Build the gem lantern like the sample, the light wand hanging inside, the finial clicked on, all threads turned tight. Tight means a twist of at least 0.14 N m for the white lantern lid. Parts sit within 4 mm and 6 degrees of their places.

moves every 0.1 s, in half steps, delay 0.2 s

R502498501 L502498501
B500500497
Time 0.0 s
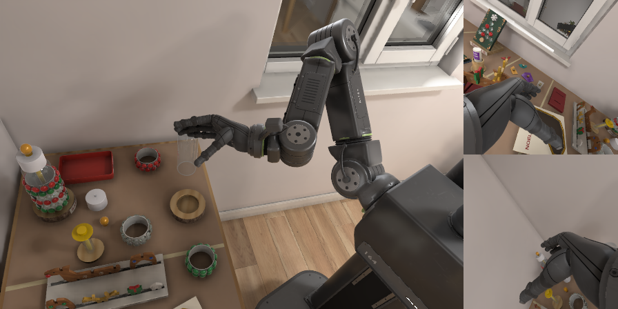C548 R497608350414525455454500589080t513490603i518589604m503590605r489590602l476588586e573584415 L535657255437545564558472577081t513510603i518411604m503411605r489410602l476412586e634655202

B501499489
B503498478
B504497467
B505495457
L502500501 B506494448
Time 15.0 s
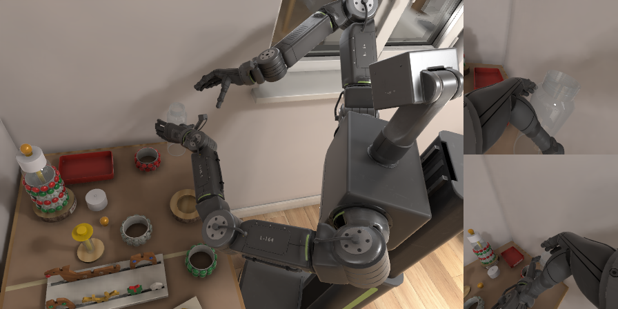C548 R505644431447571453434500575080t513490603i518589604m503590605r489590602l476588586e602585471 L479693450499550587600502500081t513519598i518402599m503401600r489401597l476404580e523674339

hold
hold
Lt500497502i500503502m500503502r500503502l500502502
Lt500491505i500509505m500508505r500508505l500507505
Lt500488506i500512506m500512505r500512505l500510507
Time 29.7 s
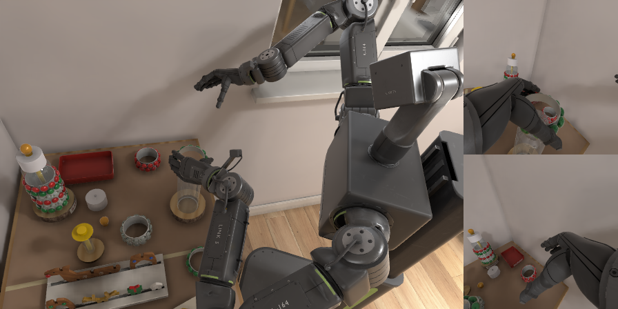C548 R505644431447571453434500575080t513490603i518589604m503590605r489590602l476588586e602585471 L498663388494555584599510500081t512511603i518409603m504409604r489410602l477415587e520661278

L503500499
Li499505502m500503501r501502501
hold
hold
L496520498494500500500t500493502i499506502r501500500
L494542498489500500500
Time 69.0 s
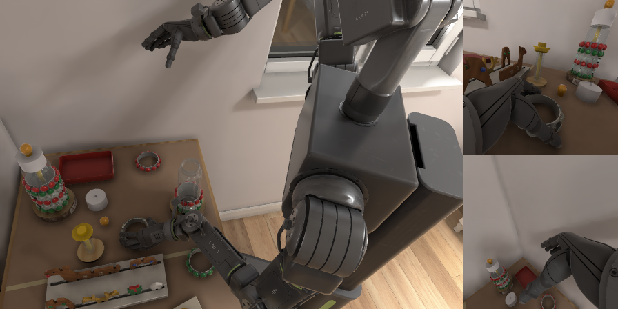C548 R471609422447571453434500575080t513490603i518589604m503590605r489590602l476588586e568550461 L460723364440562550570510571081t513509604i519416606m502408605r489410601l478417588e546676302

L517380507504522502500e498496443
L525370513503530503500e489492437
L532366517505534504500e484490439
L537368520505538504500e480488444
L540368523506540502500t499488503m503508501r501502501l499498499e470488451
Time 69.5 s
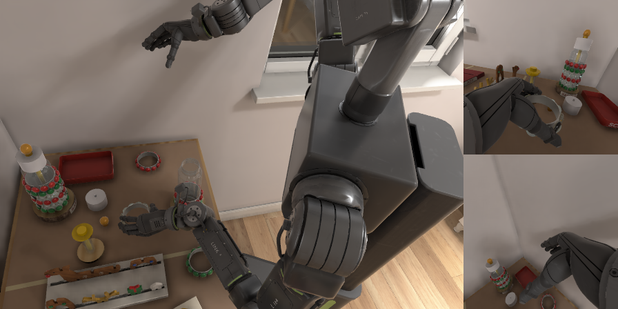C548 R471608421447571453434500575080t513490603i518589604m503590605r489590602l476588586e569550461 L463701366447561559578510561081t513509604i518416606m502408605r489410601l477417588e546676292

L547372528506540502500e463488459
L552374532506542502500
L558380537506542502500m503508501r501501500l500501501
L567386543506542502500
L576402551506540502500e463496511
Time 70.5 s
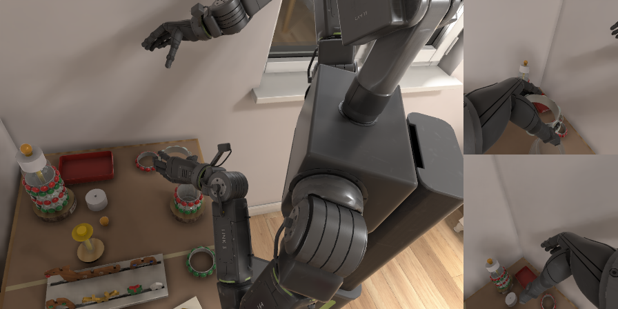C548 R471609421447571453434500575080t513490603i518589604m503590605r489590602l476588586e568550461 L488657382484555582599510513081t512507604i518416606m503407605r490407600l477416588e534673285

L523538514502512501500
L511526505
L504514500i498502501r500499500
hold
hold
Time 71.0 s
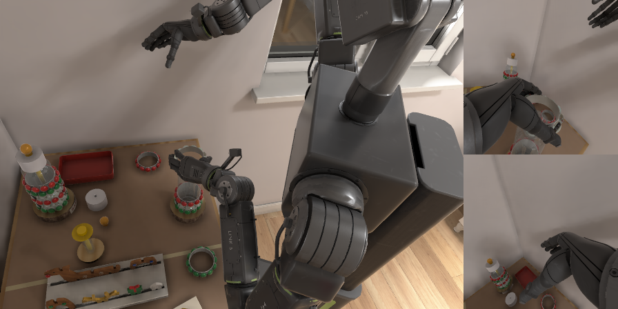C548 R471609421447571453434500575080t513490603i518589604m503590605r489590602l476588586e568550461 L498663389494554584600510500081t512508604i518417605m503408605r490408600l477418589e537673284

hold
L502520496499500502500
L503542497497500503500
L502564496e516498483
L501578498e518498482
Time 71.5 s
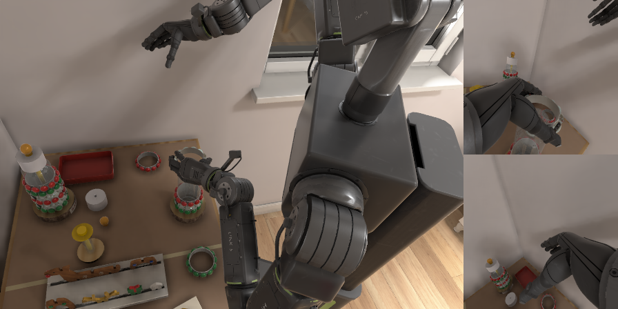C548 R471609421447571453434500575080t513490603i518589604m503590605r489590602l476588586e568550461 L498665389494554584599510500081t512508604i518416606m503408605r490407600l477418589e538673283

L501584498e521500485
L501588498t498491502m502508501l500501500e526500489
L502588496e528502494
L502588496t498490502m502510501e526502500
L503588497i496507502m501508502l500498499
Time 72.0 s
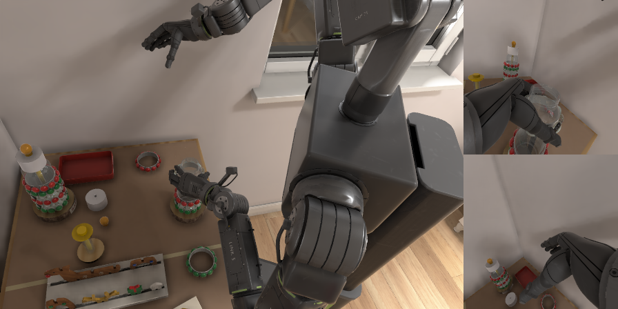C548 R471608421447571453434500575080t513490603i518589604m503590605r489590602l476588586e568550461 L498682389494555584599512500081t512509604i518415606m503408605r490407600l476418589e542673280

L502582501t500487503i498510503m499503501l500498499
L500558500i502507502m498503500
L500542500
L502528501
Lt497488503i499504502
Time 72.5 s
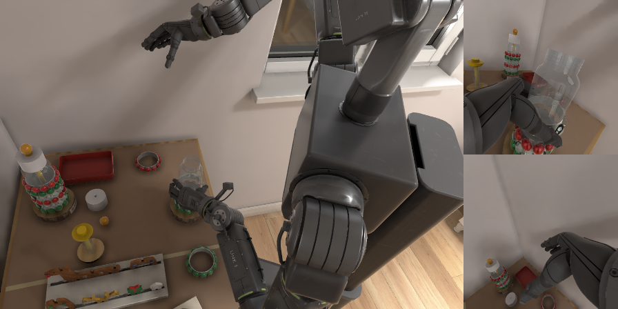C548 R471609421447571453434500575080t513490603i518589604m503590605r489590602l476588586e568550461 L497698388494555583599511500081t513509604i519413605m504411605r490407600l477420590e548674281

hold
L501506503
Lm501506501
hold
hold
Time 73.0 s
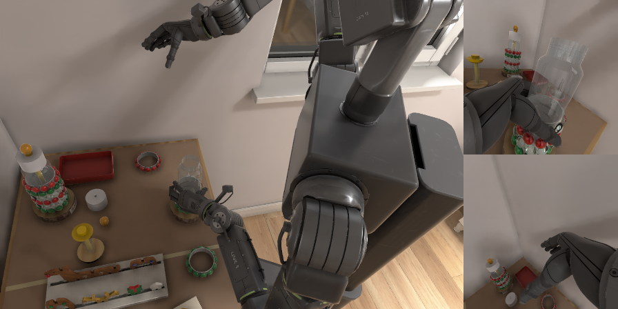C548 R471609421447571453434500575080t513490603i518589604m503590605r489590602l476588586e568550461 L498700389494555583599511500081t512508604i519412604m503409604r490407600l477420590e549674282

L501498498
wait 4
Lt498489502i501504501
hold
Lm499508501
Lt499494501i500502501m499506501
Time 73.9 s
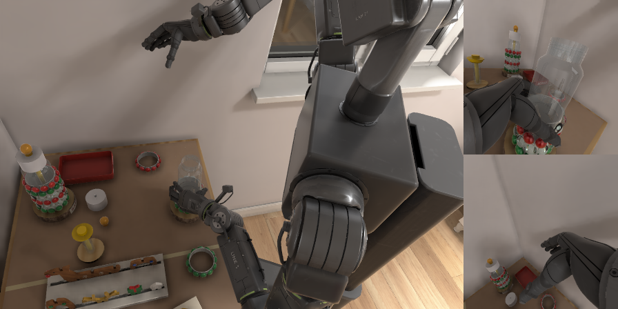C548 R471608421447571453434500575080t513490603i518589604m503590605r489590602l476588586e568550461 L498700388494555583599511500081t512508604i519412605m504409605r490407600l477419589e549674281

L500500500t500499500i499500500m500501500l500499500
L500502500t501501500i500499500m500499500r500499500
Lt501502500i500499500m501498499r500498499l500499499
Lt500502500i500498500m500497499r500497498l500498499
Lt500501500i500499500m500497498r500497498
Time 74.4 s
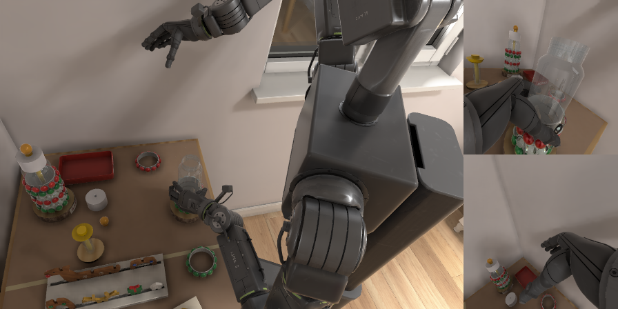C548 R471608421447571453434500575080t513490603i518589604m503590605r489590602l476588586e568550461 L498700389494555583599511500081t511508604i519412604m504408604r490407600l477419589e549674282

L501498498t500505498i499494497m500494496r500494496l500494497
L502490490t500509495i499489493m500493495r500492495l500489493
L501478481t501509494i498492494m500496497r500495497
L502464468t501504497i499498498m499500500r500499500
L502454458t501500500m500502502r500503502l499497498
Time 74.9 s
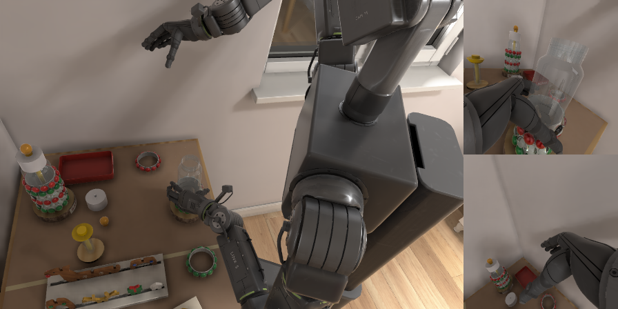C548 R471609421447571453434500575080t513490603i518589604m503590605r489590602l476588586e568550461 L498700388494555583599511500081t512517600i519403600m504401600r489398595l477410584e549674281

L503448451t500498501i500502502r500504502
L503450445t500499500i499500500m500501500r500503502
L507458430499504502500t500495502i500503501m500502500e484464424
L512474412497508501500t500501500i500501500m500500499
L519500395496514500500t500501500m500499500
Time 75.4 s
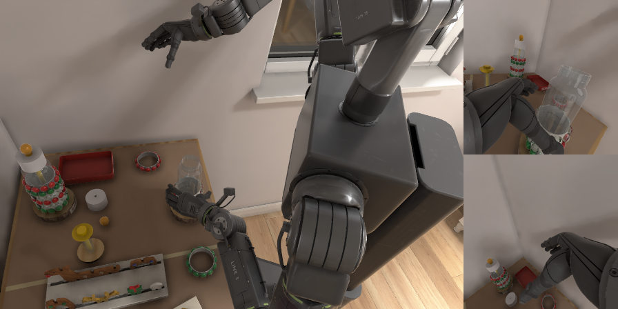C548 R471608421447571453434500575080t513490603i518589604m503590605r489590602l476588586e568550461 L498690379494555583599511500081t513518599i518403599m504403601r490401597l476405581e547671272

L525526387496516500500t500502499i500499500
L530546385494518500500
L533558388494518500500
L533566394493520501500
L532572401493518501500
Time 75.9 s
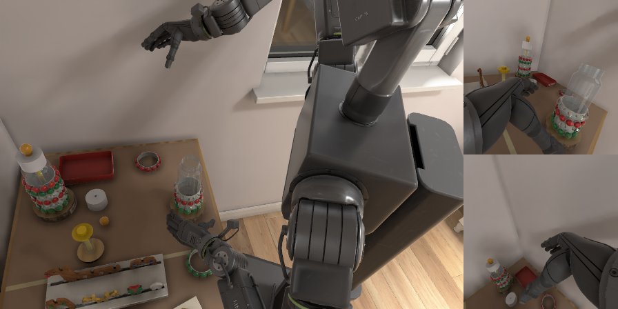C548 R471608421447571453434500575080t513490603i518589604m503590605r489590602l476588586e568550461 L502693356502558581599511489081t513518599i518403600m504402601r490402598l476405581e548657251

L530570411494516500500
L529566425494512500500
L524556447496510500500
L517544468
L511528485
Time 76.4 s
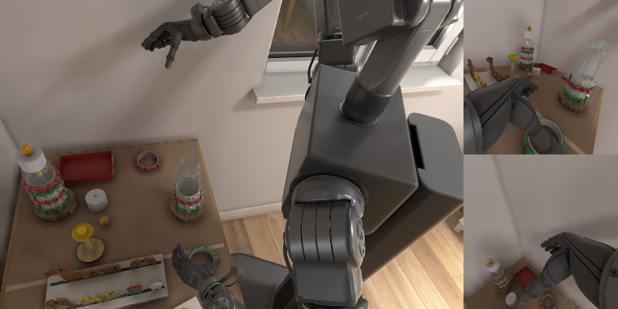C548 R471608421447571453434500575080t513490603i518589604m503590605r489590602l476588586e568550461 L509707337512562578597511477081t512518599i518403600m504402601r490402598l476405581e560649243

L506516496
hold
L502502501
hold
hold
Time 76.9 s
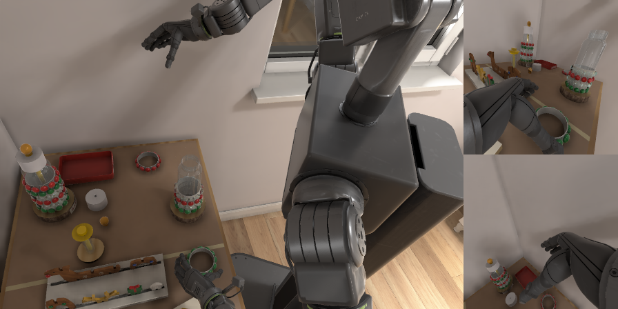C548 R471608421447571453434500575080t513490603i518589604m503590605r489590602l476588586e568550461 L510713334513562577596511475081t512518599i518403600m504402601r490402598l476405581e566650245

L504514510500502500500
L508530523
L509542530
L509544530
L510540528498500499500
L510534523
L506528518e511520531
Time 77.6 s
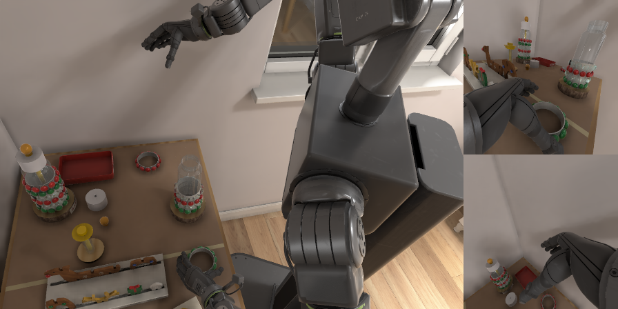C548 R471608421447571453434500575080t513490603i518589604m503590605r489590602l476588586e568550461 L511718338514562577596511474081t512518599i518403600m504402601r490402598l476405581e567655251

L505522513e513516527
Le510510517
hold
hold
Lt500497502i500503502m500503502r500504502l500508506
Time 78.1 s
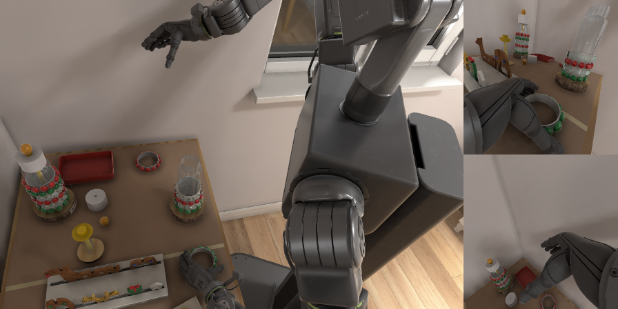C548 R471608421447571453434500575080t513490603i518589604m503590605r489590602l476588586e568550461 L513724342514563577596510474081t512518599i518403600m504402601r490402598l476405581e569659257

Lt500492505i500509505m500509505r500510505l500509506
Lt500488505i500512505m500513504r500513504l500508506
Lt500487504i500512504m500513503r499513503
Lt500495501i500501500m500499499r499506502
Lt500491503i499502501m500499500r498502501
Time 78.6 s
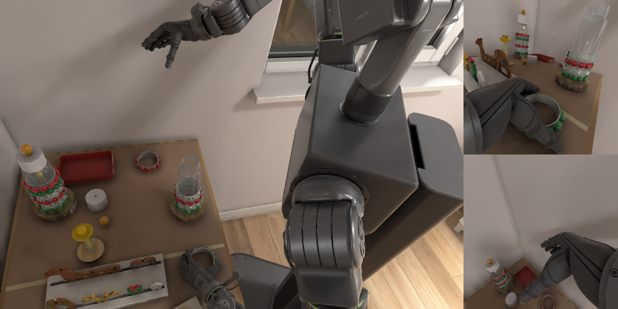C548 R471608421447571453434500575080t513490603i518589604m503590605r489590602l476588586e568550461 L512724343513563577596511474081t512513602i518409604m504409604r491407600l477411585e569659257

Lt500490503i499503501m500500499
Lt501492502i499506502m500504500l499500500
Lm500506501r498503501
Lm501506501
Lt499493502l498500500
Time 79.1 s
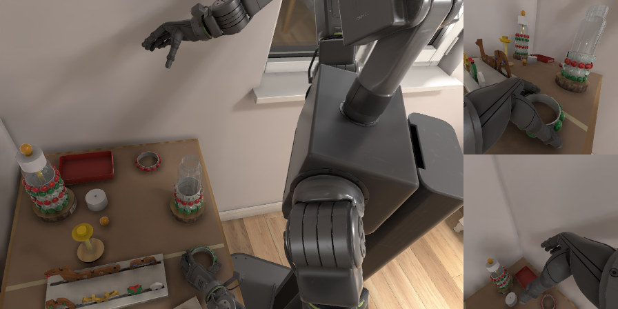C548 R471608421447571453434500575080t513490603i518589604m503590605r489590602l476588586e568550461 L513724343513563577596511474081t513509604i518409604m503408604r491410601l478414587e570659257

Lm501504501
hold
L502496501
L502484501
L498462499
L492436499
L477416503503498499500i500502501m502507501r501502501l500499500
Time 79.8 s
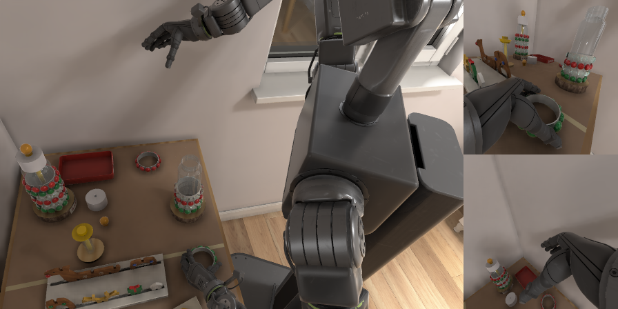C548 R471609421447571453434500575080t513490603i518589604m503590605r489590602l476588586e568550461 L513723343513563577596511474081t513510604i518412604m503408604r489410601l477415587e569659256

L455404510504496500500
L432400518504496500500
L420402526505496498500
L417406533505496498500
L419408540505496498500
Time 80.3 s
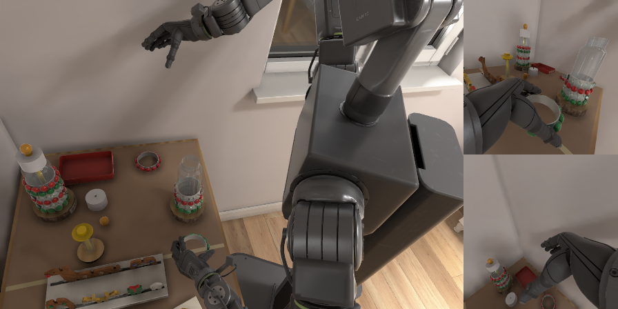C548 R471608421447571453434500575080t513490603i518589604m503590605r489590602l476588586e568550461 L504705345512562578597511477081t513509604i518413605m503408604r490410602l477415587e552651244

L424406549504496500500t499493502i498501500m501507501
L433406559504494500500
L445406570504494500500
L460406581505494498500i499499499r501502500
L480410591e428522564
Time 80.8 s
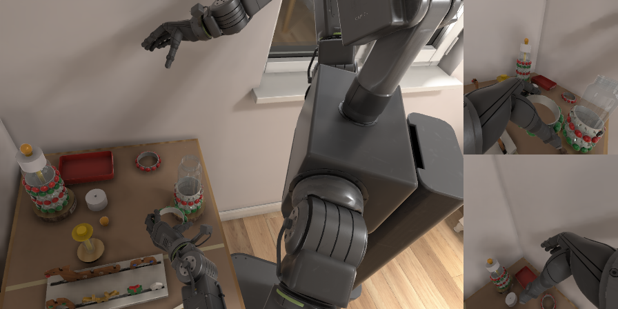C548 R471608421447571453434500575080t513490603i518589604m503590605r489590602l476588586e568550461 L487685355510559580598510481081t512510603i518414605m503408604r490410602l477415587e527645244

L501416598504496500500e438534578
L523424602504496500500e451548592
L544436604504496500500e470560604
L557450599504496500500e487564609
L564468587504496500500e503560603
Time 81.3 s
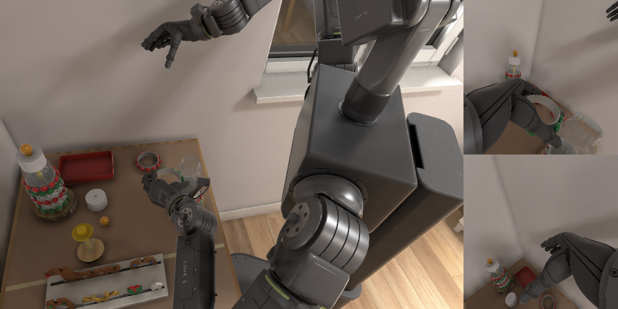C548 R471609421447571453434500575080t513490603i518589604m503590605r489590602l476588586e568550461 L485668375508556582598509485081t512510603i518415605m503408604r490410601l477415587e513651258

L561484568
L547502548
L532510528i499497499r501503501
L516510513502500501500
L507506503
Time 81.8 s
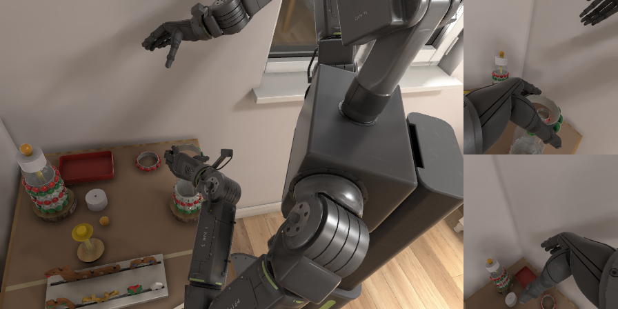C548 R471609421447571453434500575080t513490603i518589604m503590605r489590602l476588586e569550461 L495663390506555584599509487081t512510603i518415605m503408604r490410601l477415587e513663278

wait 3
L503500499
hold
L502500494
L500498485
L499498480
